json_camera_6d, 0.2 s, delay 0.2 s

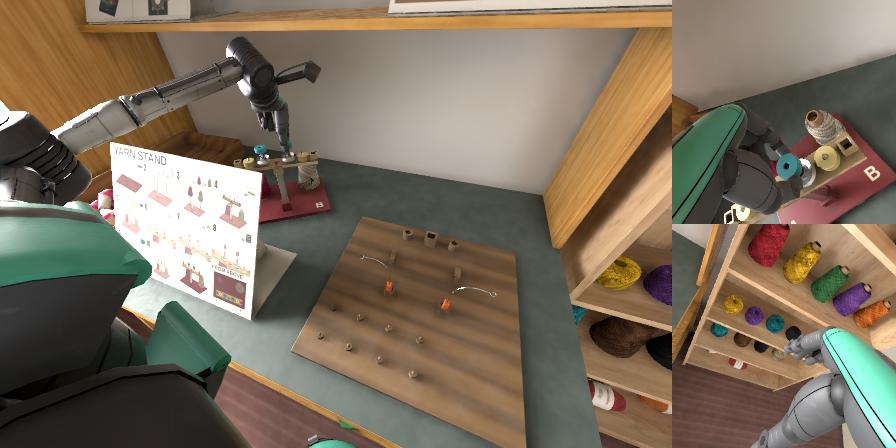R 487 77 -16, 5 73 68, 61 -56 56, 96, tips 15 -12 123, 21 106 124, 4 106 125, -13 107 122, -28 104 102. L -123 -200 656, 7 72 69, 9 68 -73, 12, tips 16 -29 124, 15 -66 125, 7 -45 70, -10 -42 61, -22 -41 56. Base. Head 37 38. Camera 510, -6 -73 -68
{"right": {"position": [0.487, 0.077, -0.016], "rotation": [-0.794, -0.381, 0.474, 0.606, -0.565, 0.560], "gripper": 0.096, "thumb": [0.015, -0.012, 0.123], "index": [0.021, 0.106, 0.124], "middle": [0.004, 0.106, 0.125], "ring": [-0.013, 0.107, 0.122], "little": [-0.028, 0.104, 0.102]}, "left": {"position": [-0.123, -0.200, 0.656], "rotation": [0.993, -0.115, 0.016, 0.090, 0.680, -0.728], "gripper": 0.012, "thumb": [0.016, -0.029, 0.124], "index": [0.015, -0.066, 0.125], "middle": [0.007, -0.045, 0.070], "ring": [-0.010, -0.042, 0.061], "little": [-0.022, -0.041, 0.056]}, "base": [0.000, 0.000, 0.000], "head": [0.653, 0.668]}

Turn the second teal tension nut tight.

{"right": {"position": [0.487, 0.077, -0.016], "rotation": [-0.794, -0.381, 0.475, 0.606, -0.565, 0.560], "gripper": 0.096, "thumb": [0.015, -0.012, 0.123], "index": [0.021, 0.106, 0.124], "middle": [0.004, 0.106, 0.125], "ring": [-0.013, 0.107, 0.122], "little": [-0.028, 0.104, 0.102]}, "left": {"position": [-0.123, -0.200, 0.656], "rotation": [0.993, -0.115, 0.016, 0.090, 0.680, -0.728], "gripper": 0.000, "thumb": [0.010, -0.044, 0.121], "index": [0.021, -0.051, 0.121], "middle": [0.007, -0.045, 0.070], "ring": [-0.010, -0.042, 0.061], "little": [-0.021, -0.041, 0.055]}, "base": [0.000, 0.000, 0.000], "head": [0.653, 0.668]}
